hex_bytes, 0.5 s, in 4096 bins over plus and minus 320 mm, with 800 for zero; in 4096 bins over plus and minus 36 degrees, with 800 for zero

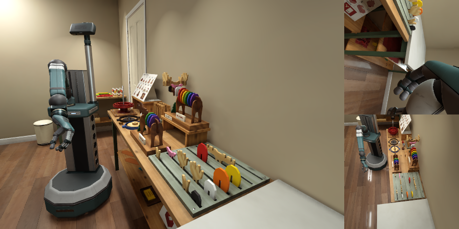R -480 329 637, -20 73 -65, 95 0 -30, 24, tips 15 27 124, 24 66 125, 7 66 125. Base. Camera 1254, 1 26 97, 100 -3 0

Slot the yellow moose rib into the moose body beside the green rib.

8048037FF800800800C0680080080080080080080080080099C814938
